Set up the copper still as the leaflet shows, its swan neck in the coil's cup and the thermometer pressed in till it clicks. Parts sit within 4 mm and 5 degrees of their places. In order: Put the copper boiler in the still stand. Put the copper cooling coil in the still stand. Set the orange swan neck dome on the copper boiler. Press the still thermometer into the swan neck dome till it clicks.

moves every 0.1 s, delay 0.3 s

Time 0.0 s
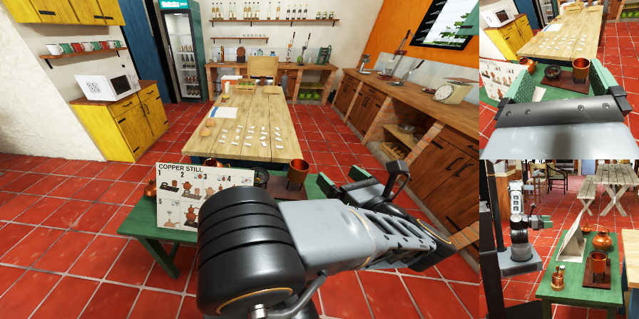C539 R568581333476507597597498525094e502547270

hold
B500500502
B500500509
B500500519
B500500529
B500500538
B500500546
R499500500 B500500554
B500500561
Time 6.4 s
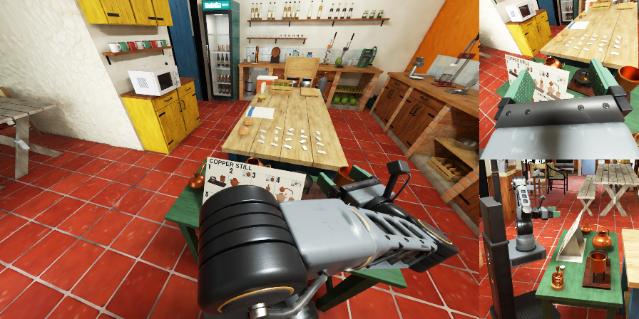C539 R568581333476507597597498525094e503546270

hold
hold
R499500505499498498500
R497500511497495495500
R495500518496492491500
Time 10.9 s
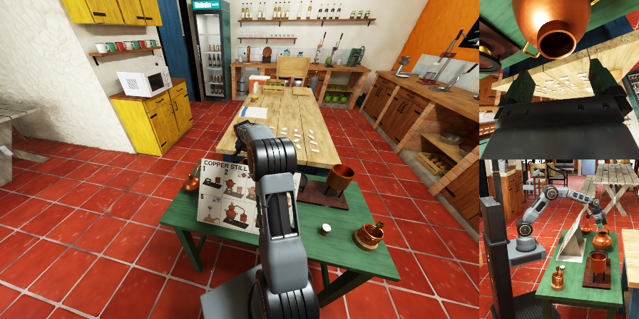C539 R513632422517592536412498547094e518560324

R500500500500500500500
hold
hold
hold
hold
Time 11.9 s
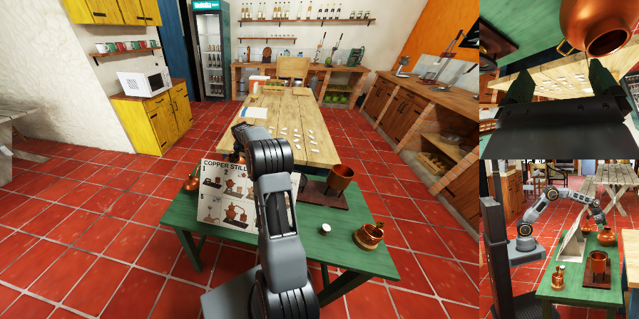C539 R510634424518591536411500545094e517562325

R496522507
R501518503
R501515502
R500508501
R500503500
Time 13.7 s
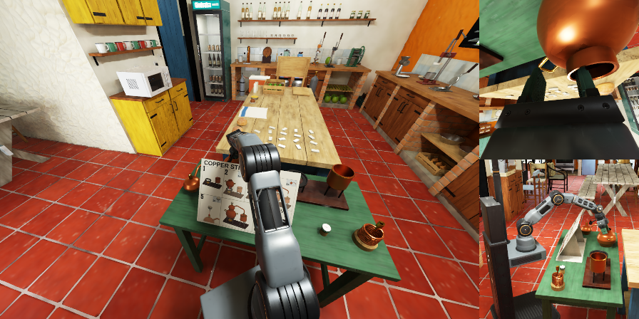C539 R505647430517591537410500543048e513572334

hold
hold
hold
hold
R500500500500500500517
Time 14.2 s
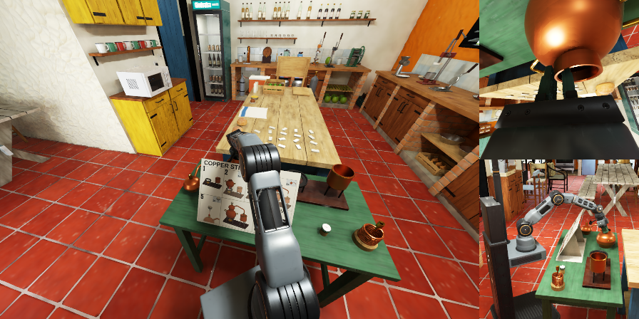C539 R505647430517591537410500543013e513572334

hold
hold
hold
hold
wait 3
R499496500
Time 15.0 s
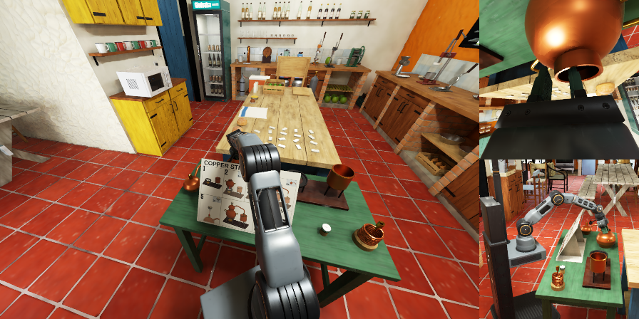C539 R505647430517591537410500543030e513572334

R499488500
R496481502500500500540
R492478505500501500540
R488483508500501500540
R486490509500500500540
R489496507500500500540
R495498503500500500540
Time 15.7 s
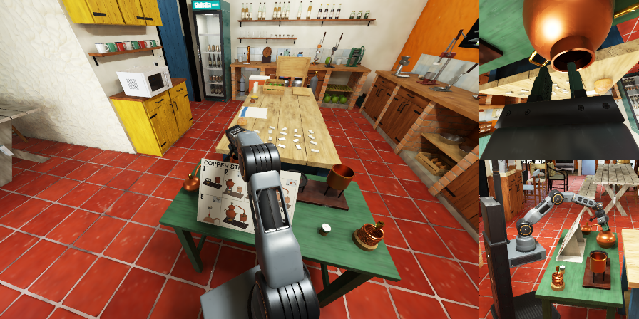C539 R502639432518591537410500544030e512572334

R499500500500500500540
R500500500500500500539
hold
hold
hold
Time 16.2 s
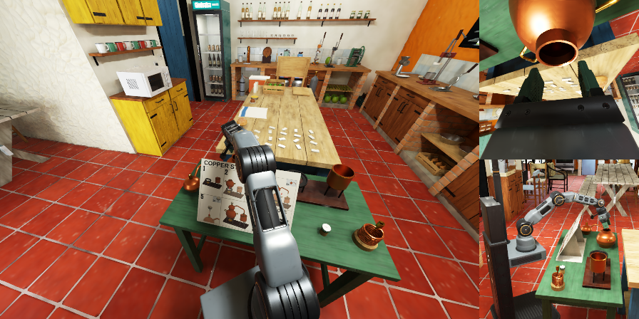C539 R499638434518591536410500544069e511574335

hold
hold
hold
R501507501
R502513503
R502517503
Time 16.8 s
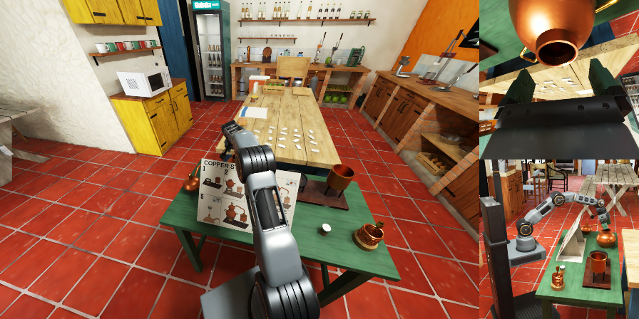C539 R499638434518591536410500544094e511574335

R501517502
R501516502
R501512502
R500506501
hold
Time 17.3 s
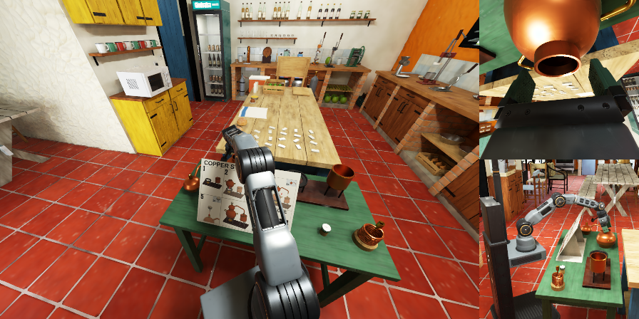C539 R499645435518591536410500544094e511576337

hold
R500500500500500500460
R500500500500500500460
R500500500500500500460
hold
R500500500500500500460
R500500500500500500460
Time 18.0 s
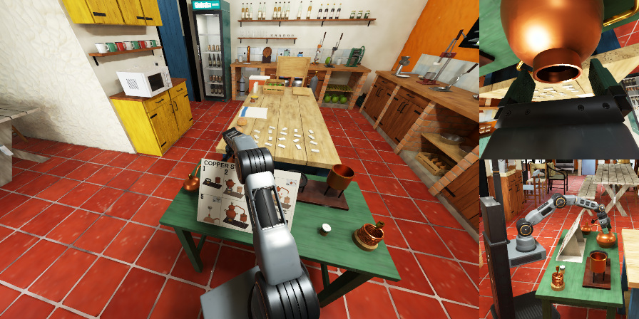C539 R499647436518591536410500544090e511578338

R500500500500500500460
R500500500500500500490
R500500500500500500490
R500500500500500500490
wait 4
R500491500
R501479499
R505463498
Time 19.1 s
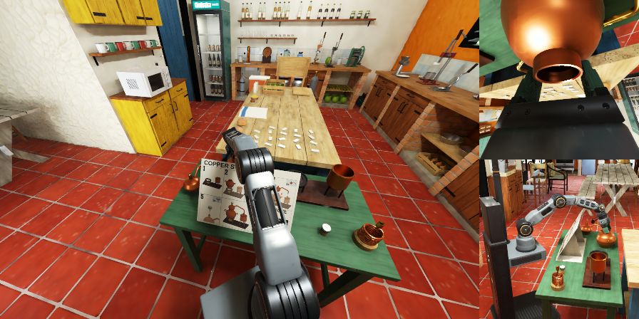C539 R499647436518591536410500544069e511578338

R512454494501501500500
R524454490501505500500
R536461486500510500500
R544472483500513500500
R549479481500513500500
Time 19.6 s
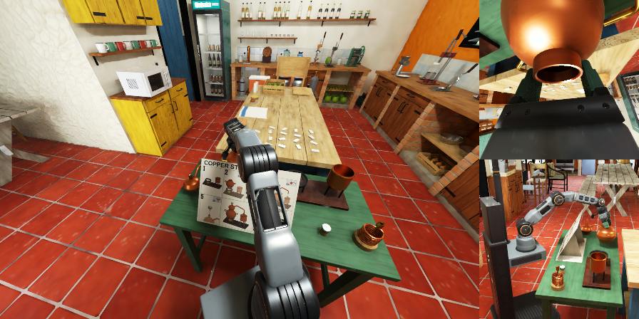C539 R503632434518591537411500545069e512573335

R551484479500513500500
R551486479500513500500
R551490480500510500500
R551493480500507500500
R551496480
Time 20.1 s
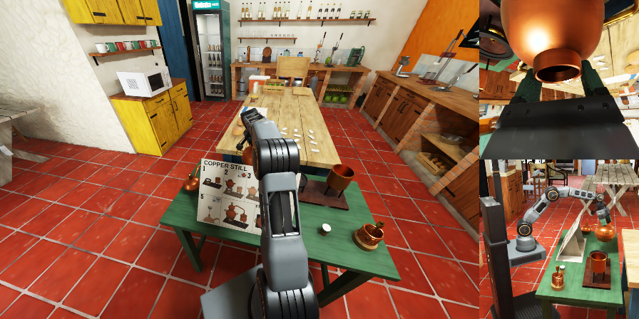C539 R527620425526591532423500564069e521562326

R551498479
R551501480
R551503480
R547503481
R543502483
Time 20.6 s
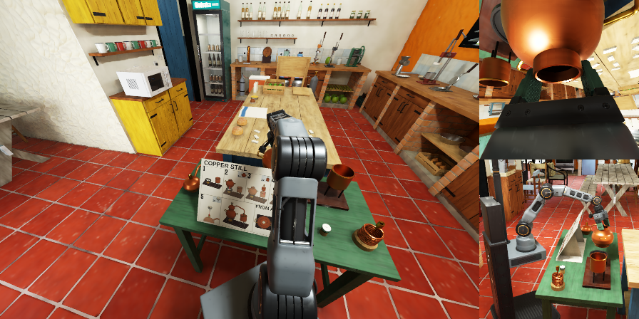C539 R555618414528591530429499570069e530555317

R531501487
R520500492
R509499496
hold
hold
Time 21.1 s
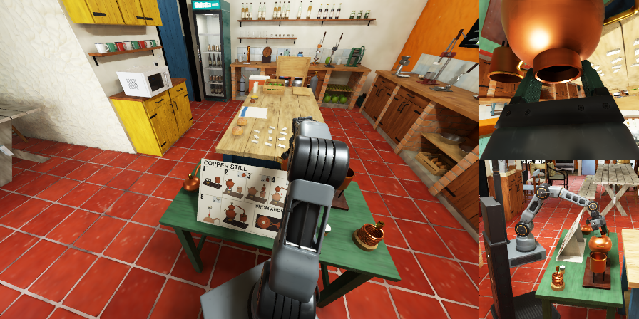C539 R577621406528591529429499570069e538553312

hold
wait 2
R499503498499501500500
R499507497
R499509498
R500507499
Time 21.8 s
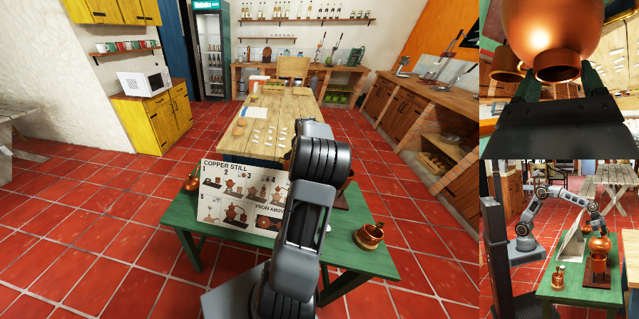C539 R578621406528591529429500570069e539553312

R500506499
R500506499
hold
hold
R500503500500500500515
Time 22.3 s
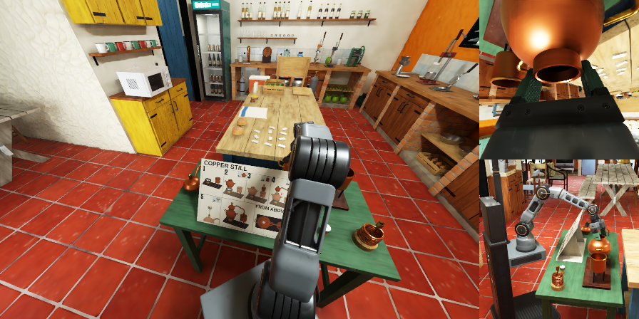C539 R578626405529591529429500571069e539554313

hold
hold
hold
hold
hold
R500498500
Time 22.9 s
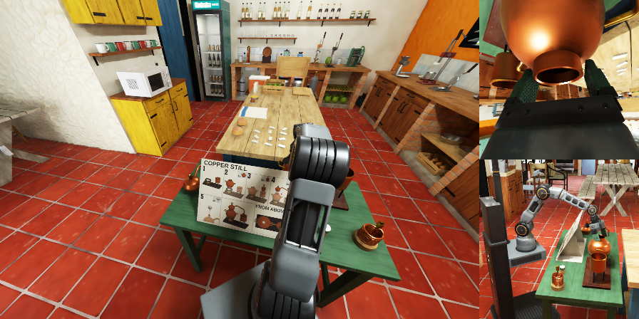C539 R578627405529591529429500571084e539554313

R500490500
R501479499
R507469495
R516465489500500500464
R530476480
R541491473
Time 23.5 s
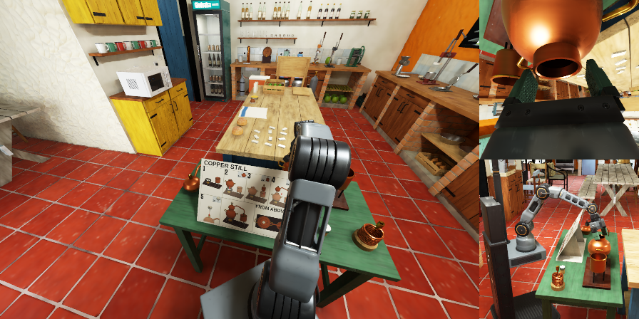C539 R578622405529591529429500571084e539553312

R545500468
R543501465
R539504461
R535508458499501499500
R530511454
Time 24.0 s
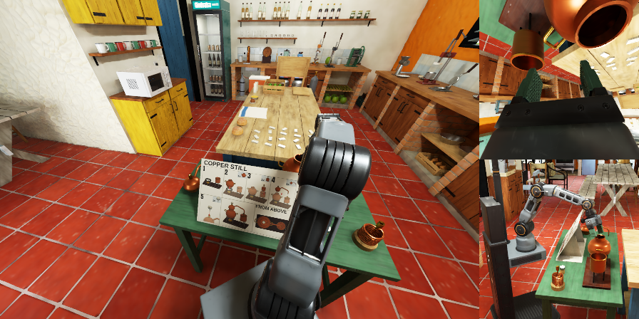C539 R594613394528591529429500571061e542550305

R526513453500501500500
R524514451500501500500
R523515451
R523515451500501500500
R523515451500502500500
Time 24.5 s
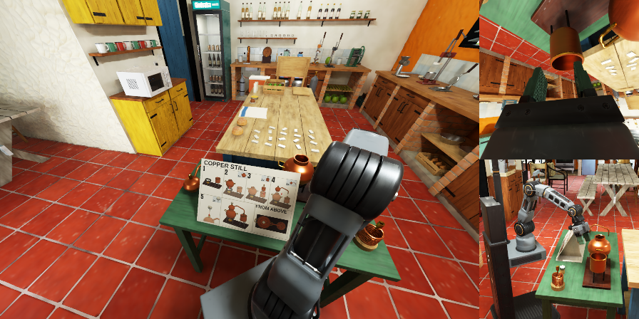C539 R612617371529591529430500571048e544547295

R523515452
R522517453
R521523459
R518528466499501500500
R513527478
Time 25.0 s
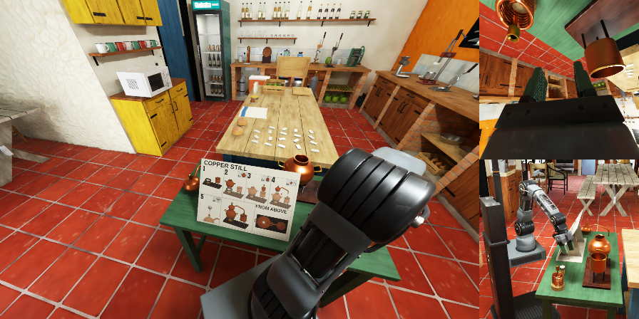C539 R625626343529591529431499573048e545546286

R507520488
R503511495
hold
hold
hold
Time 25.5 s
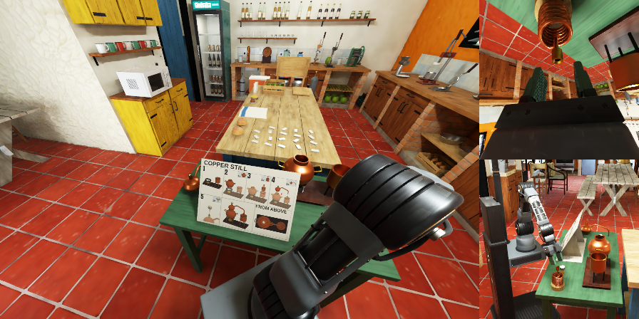C539 R632637330529591528432499573048e551547286

hold
R501506503
R503513505
R504517506
R504518505
R503516504
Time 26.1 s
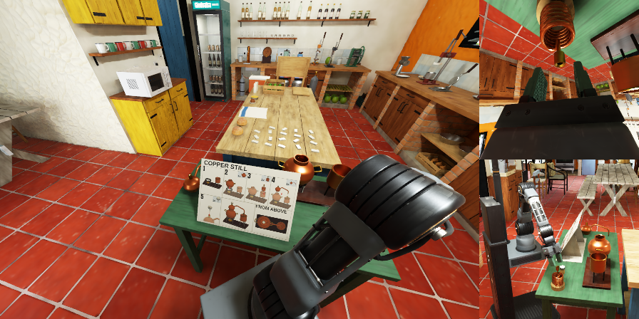C539 R633640330529592528432500573048e554548287

R502513502
R501507500
hold
R500500500
R499500500500500500460
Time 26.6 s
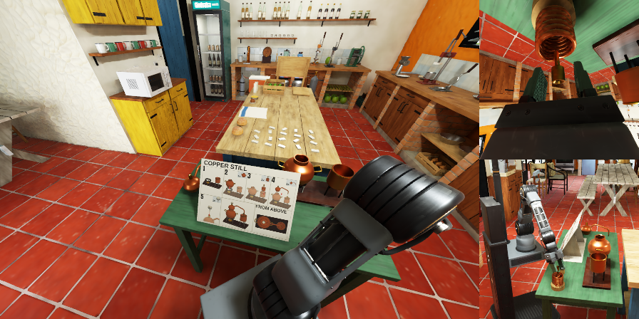C539 R634648332529592528432500573048e558551289

R499500500500500500460
R500500500500500500460
hold
R500500500500500500460
R500500500500500500464
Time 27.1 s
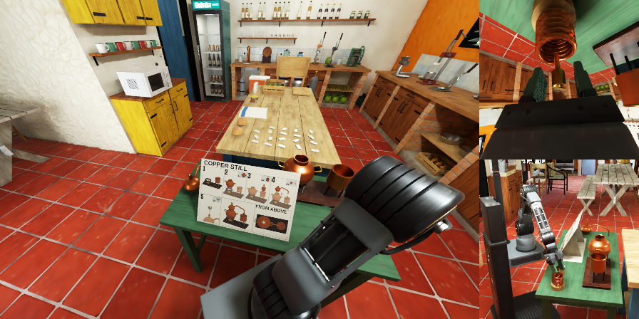C539 R634648332529591528432500573048e558551289

hold
hold
hold
hold
R500491500
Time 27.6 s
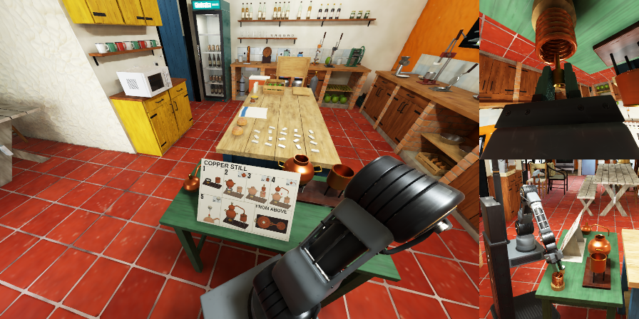C539 R634648332529592528432500573019e558551289

R500481500
R500471500
R500465501
R499457505
R498452511
R496455523
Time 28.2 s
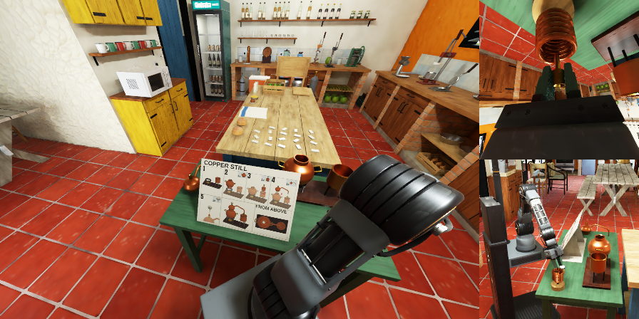C539 R634640332529592528432500573019e555549288

R495461535
R495466542
R494468543
R494468543
R494468544
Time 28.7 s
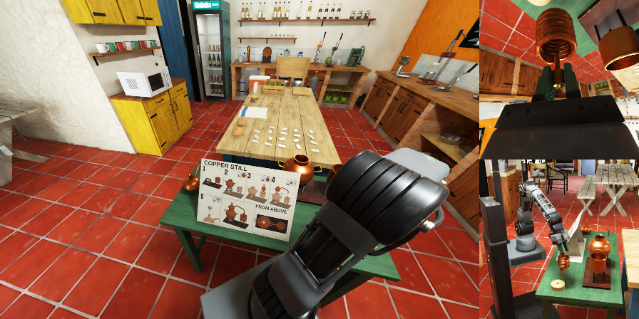C539 R632616346529592527432500573019e548547288

R494470545
R493473546
R493480548
R493488550
R494500549
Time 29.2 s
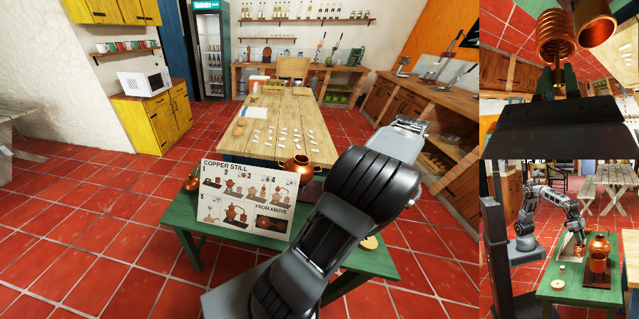C539 R629600369529592527432500573019e552550298

R494508543
R496513529
R498514515
R500509505501500500500
hold
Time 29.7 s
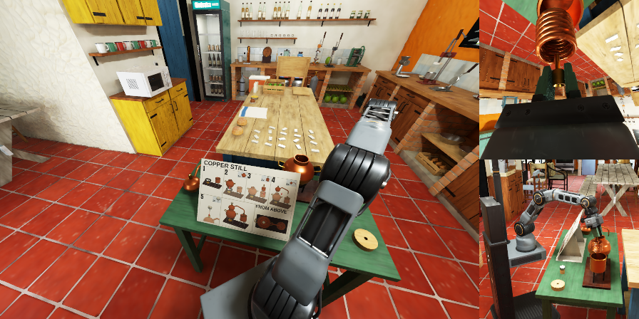C539 R626601392530592527432501573019e557560312

hold
hold
hold
R499508500
R499518499
R499528500
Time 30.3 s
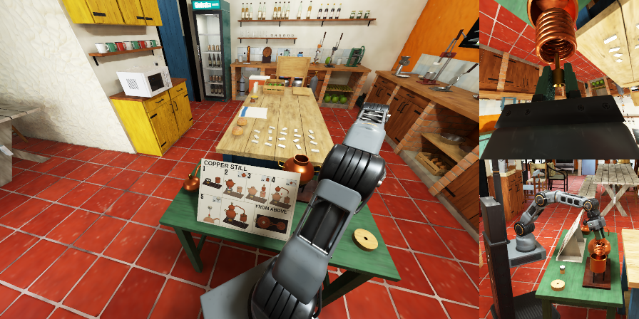C539 R626603393530591528432500573019e558560313

R500532500
R499533500
R500529499
R500521499
R500515500
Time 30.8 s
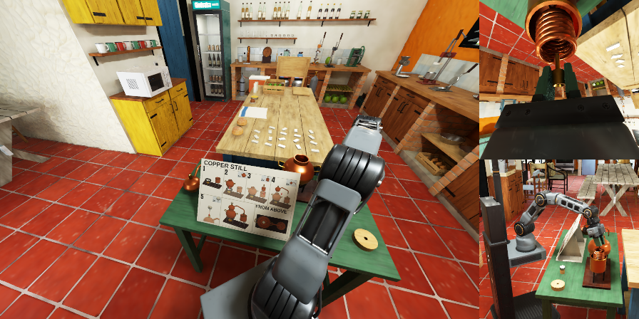C539 R626616393530591528432500573019e558560313

R499512500
R499511500
R500511500
R500509500
R500505500
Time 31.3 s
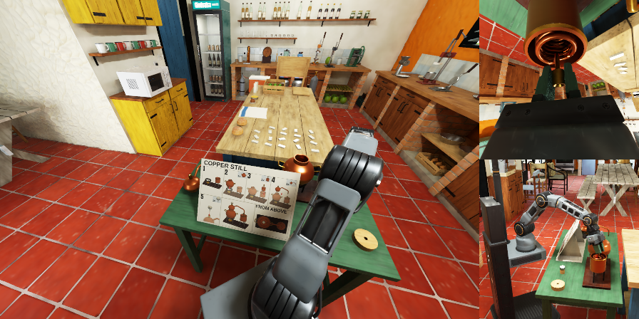C539 R626626393530592527432500573019e559562315

hold
R500502500500500500500
hold
hold
R500503501500500500514
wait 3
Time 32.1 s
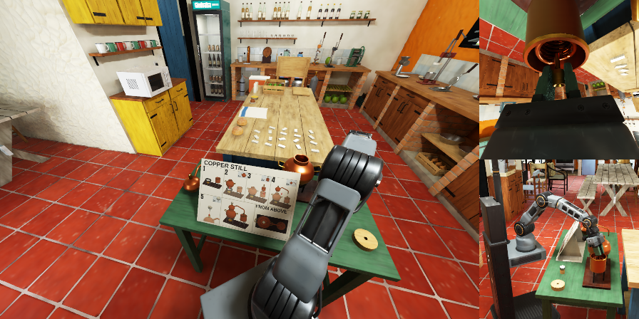C539 R626629393530591528432500573019e559562315

R500499499
hold
R500498500
R500490500
R498480500500500500509
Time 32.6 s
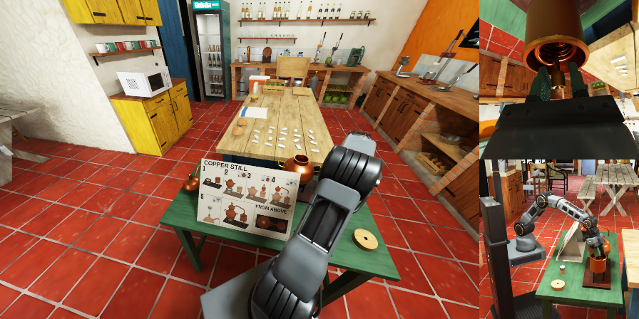C539 R626630393530591528432500573033e559562315

R490468500
R480461501500499500500
R469462501500496500500
R460468502499493500500
R451479504499492501500
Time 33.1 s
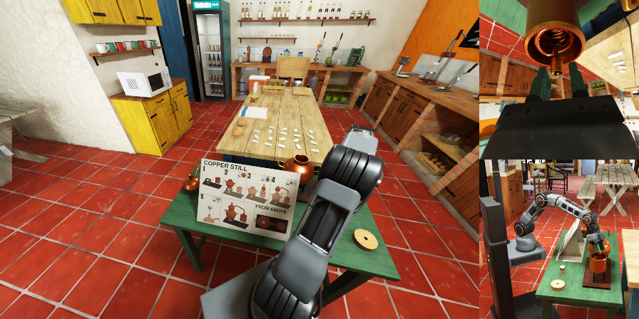C539 R624622393530591528432500573033e557560314

R446489505500492501500
R445496505500492501500
R444499505499492501500
R444500505499492501500
R444500505500492500500
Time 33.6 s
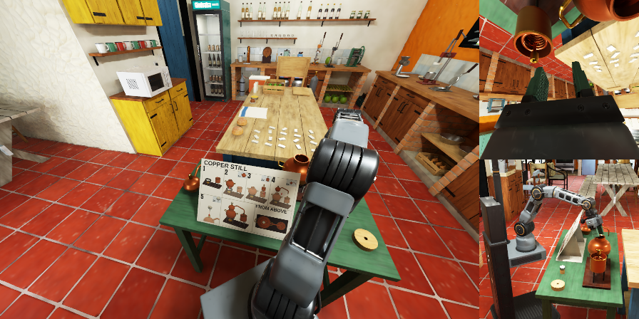C539 R602608395526591531424500565042e546552307

R444500505500491500500
R444500505499491501500
R444500505499492501500
R444500505500492501500
R444499506500492501500
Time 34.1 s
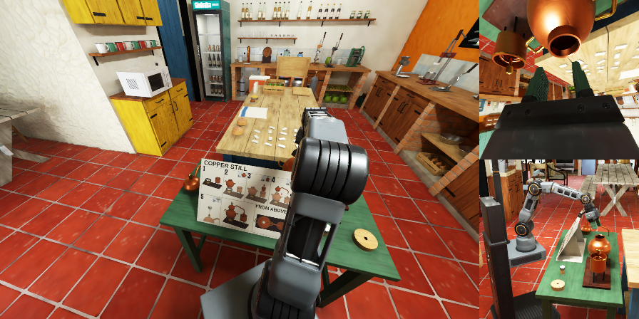C539 R572607397522592534415501553042e535547301

R445500505499492501500
R445499505499492501500
R444499505500491501500
R444499506500491501500
R444500505499492500500
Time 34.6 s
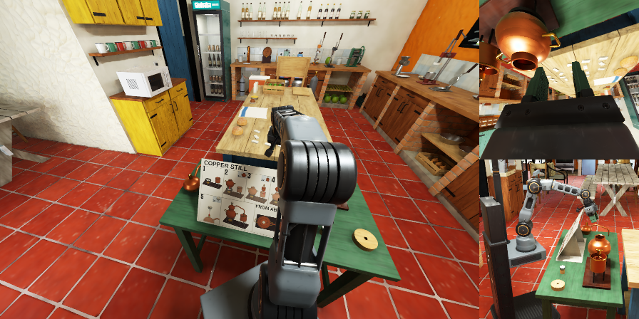C539 R543607400516592535408501540042e528546298

R444500505499492500500
R444500505500492501500
R445499505500492501500
R445500505500491501500
R444500505500491501500
